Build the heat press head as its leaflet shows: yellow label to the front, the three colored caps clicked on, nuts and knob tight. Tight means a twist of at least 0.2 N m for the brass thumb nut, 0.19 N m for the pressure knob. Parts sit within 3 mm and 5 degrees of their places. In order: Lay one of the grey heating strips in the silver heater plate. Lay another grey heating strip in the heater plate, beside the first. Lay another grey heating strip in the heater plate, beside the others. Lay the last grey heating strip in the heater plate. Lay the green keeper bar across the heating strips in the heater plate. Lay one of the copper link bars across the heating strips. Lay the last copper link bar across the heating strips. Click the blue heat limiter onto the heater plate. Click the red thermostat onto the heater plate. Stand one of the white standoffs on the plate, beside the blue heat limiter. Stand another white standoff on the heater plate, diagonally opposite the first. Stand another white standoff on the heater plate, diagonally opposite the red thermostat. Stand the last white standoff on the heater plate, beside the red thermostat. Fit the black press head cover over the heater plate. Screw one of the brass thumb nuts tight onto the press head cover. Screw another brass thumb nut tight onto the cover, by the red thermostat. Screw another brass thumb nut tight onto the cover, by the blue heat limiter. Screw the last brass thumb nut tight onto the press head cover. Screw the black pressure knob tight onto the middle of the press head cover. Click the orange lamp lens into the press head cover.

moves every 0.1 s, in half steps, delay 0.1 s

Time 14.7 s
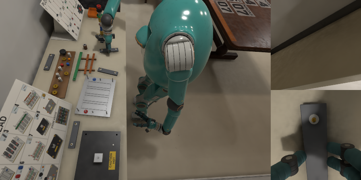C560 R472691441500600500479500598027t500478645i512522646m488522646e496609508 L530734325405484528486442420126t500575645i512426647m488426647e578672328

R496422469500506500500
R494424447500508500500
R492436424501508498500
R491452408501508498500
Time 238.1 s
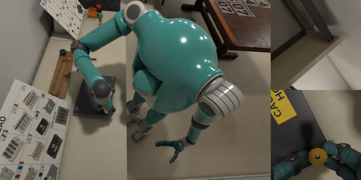C560 R481682315500600500588499453017t500483645i512518646m488517647e445636380 L575734270409484462540442429126t500575645i512426647m488426647e610672304

R501500503502492501500t500500499i500499500m500499500
R501502503500478500500t500498500i500502500m500502500
R501502503500460500500t500497500i500503500m500503500
R500500500500430500500t500496500i500504500m500504500
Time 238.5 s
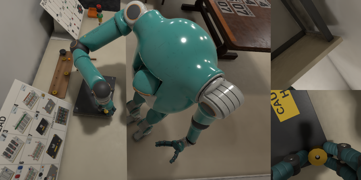C560 R481682316500600500595500468021t500481645i512519646m488519647e444634380 L575734270409484462540442429126t500575645i512426647m488426647e610672304

R500500500500402500500m500503500
R500500500500388500500m500502500
R501500498501388498500t500498500m500502500
R501498498501386498500i500501500
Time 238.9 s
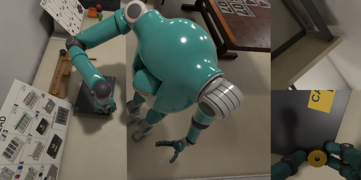C560 R482682316500600500594500534027t500478645i512522646m488522647e441629379 L575734270409484462540442429126t500575645i512426647m488426647e610672304

R501498498499386497500
R501500498499388497500
R500500500500388500500
R500500500500386500500
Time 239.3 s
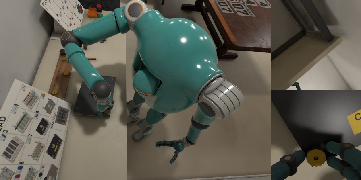C560 R482682315500600500537500593029t500477645i512523647m488523647e439622377 L575734270409484462540442429126t500575645i512426647m488426647e610672304

R500498500500386500500e491464491
R502500501500388500500
R502500501499388497500
R500500500501388498500
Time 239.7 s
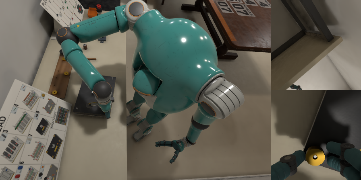C560 R482682315500600500446500584029t500477645i512523647m488523647e437614375 L575734270409484462540442429126t500575645i512426647m488426647e610672304

R500498500500388500500
R502500501500388500500
R499500502501386498500
R500500500499386497500
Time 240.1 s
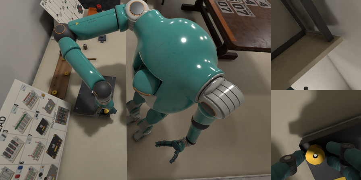C560 R482682315500600500401500515029t500476645i512523647m488523647e436608373 L575734270409484462540442429126t500575645i512426647m488426647e610672304

R500500500498388499500e497470492
R500498500500388500500
R499498502500386500500
R499500502501386498500
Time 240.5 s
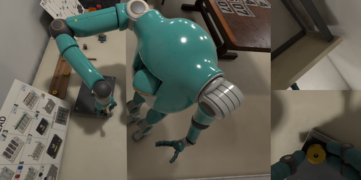C560 R482682316500600500417500445029t500476645i512523647m488523647e436603371 L575734270409484462540442429126t500575645i512426647m488426647e610672304

R497500501500388500500
R498500499500388500500
R500500500500390500500
R501500498501402498500
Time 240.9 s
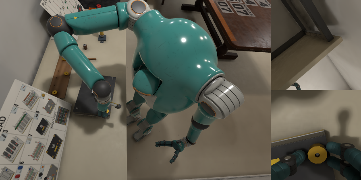C560 R482682316500600500486500401029t500476645i512523647m488523647e436599370 L575734270409484462540442429126t500575645i512426647m488426647e610672304

R500500500500420500500
R500500500500452500500
hold
hold
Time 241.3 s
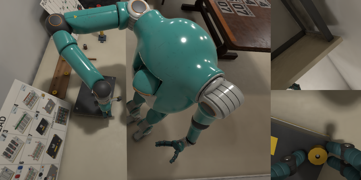C560 R482682316500600500533500406029t500476645i512523647m488523647e436596369 L575734270409484462540442429126t500575645i512426647m488426647e610672304

R500500500500500500500
Rt500503501i500496500m500495500
Rt500504501i500495500
Rt500504500i500495500m500495500
Rt500504499i500497499m500497499
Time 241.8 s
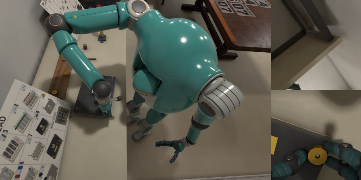C560 R482682316500600500534500406023t500479646i512520647m488519647e436596369 L575734270409484462540442429126t500575645i512426647m488426647e610672304

Rt500509496i500493497m500493497
Rt500514494i500488496m500489496
R497500501500502500500t500508497i500493498m500494498
R500500500500518500500i500493498m500494498e500496500
R500500500500538500500
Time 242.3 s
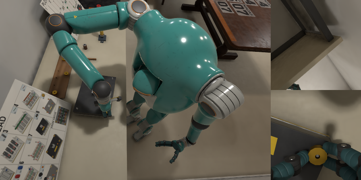C560 R482682316500600500532500405017t500483644i512518646m488516646e436596369 L575734270409484462540442429126t500575645i512426647m488426647e610672304

R500500500500570500500
R500500500500598500500t500508497i500492498m500493498
R500500500500612500500
R500500500500614500500
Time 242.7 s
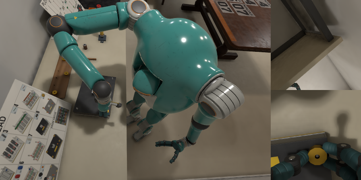C560 R482682316500600500464500407017t500483644i512517646m488516646e436600370 L575734270409484462540442429126t500575645i512426647m488426647e610672303

R500500500502614501500t500509497
R500500500502612501500t500511496i500492497m500493498
R500500500499612502500t500512496i500491497m500492498
R499500502499614502500m500493498e499518506
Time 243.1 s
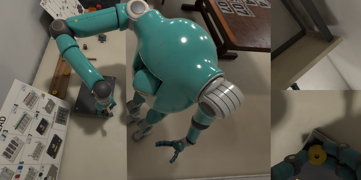C560 R482682315500600500411500455016t500482645i512517646m488515646e436604371 L575734270409484462540442429126t500575645i512426647m488426647e610672303

R497500501500614500500t500511496i500492497
R497500501500614500500t500510497i500493498m500494498
R497500501502614501500t500509497i500494498m500495498
R497500501502614501500t500508497m500496499
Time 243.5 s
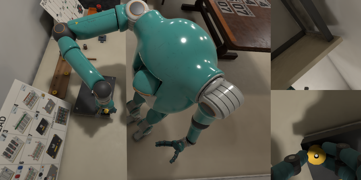C560 R482682315500600500407500538017t500482645i512516646m488515646e436608373 L575734270409484462540442429126t500575645i512426647m488426647e610672304

R497500501502614501500t500508497i500496499m500497499
R497500501499614502500t500507497m500498499
R497500501499612502500t500507498i500497499
R497500501502614501500
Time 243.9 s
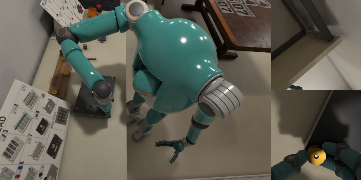C560 R482682315500600499477501597017t500481645i512516646m488516646e437616375 L575734270409484462540442429126t500575645i512426647m488426647e610672304

R497500501502614501500
R499500502502614501500t500508497
R498500504500614500500t500507498
R498502504500612500500
